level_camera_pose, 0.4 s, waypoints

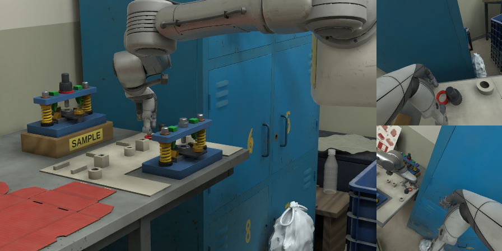R 208 154 1771, 8 99 -14, -84 14 52, 104, tips 9 -10 133, 25 112 135, 7 113 135, -11 113 131. L -106 443 1691, 10 99 1, -9 2 -100, 30, tips 14 -19 122, 17 -82 124, 7 -47 80, -11 -44 72. Camera 466, 0 25 97, 100 1 0
R552538693508599486416514552104t500500500i500500500m500500500r500500500 L474611673510599501491502400030t500500500i500500500m500500500r500500500

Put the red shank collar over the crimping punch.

R552538693507599486416514552104 L474616673509600501490502401030i499501500
